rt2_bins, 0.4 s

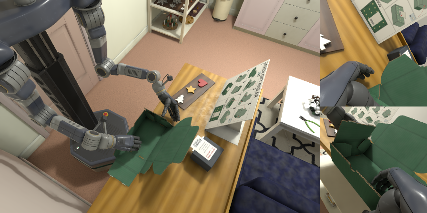R 437 -75 16, 0 34 -94, 89 43 16, 59, tips 15 10 124, 21 83 125, 4 84 125, -12 85 121, -28 87 109. L 565 121 84, 45 -86 -24, -63 -49 60, 93, tips 16 8 124, 21 -101 126, 4 -101 126, -12 -101 122, -28 -101 104. Base. Camera 721 -342 933, -23 49 -84, 88 48 3

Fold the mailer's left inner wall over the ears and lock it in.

0 128 128 128 128 128 128 99 128 128 128 128 128 128 128 128 128 128 127 127 128 128 128 133 114 127 122 117 71 1 128 129 127 128 128 128 128 128 128 128 128 128 128 128 128 128 128 128
